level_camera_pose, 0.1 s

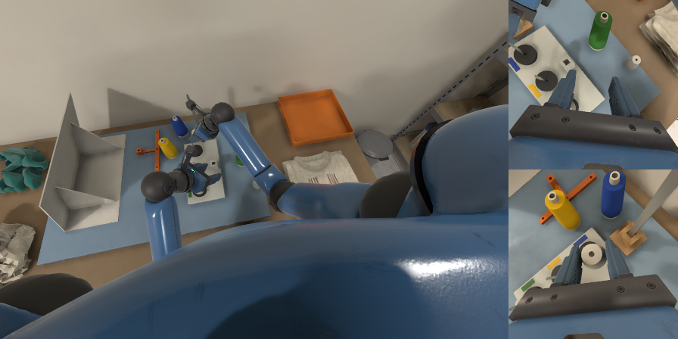R -230 648 461, -61 77 21, 33 0 94, 40. L -147 618 281, 37 77 52, 81 1 -59, 54. Base. Camera 792, 1 90 43, 100 -1 0
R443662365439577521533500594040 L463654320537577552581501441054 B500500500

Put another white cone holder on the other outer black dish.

R442664365439577521533500594034
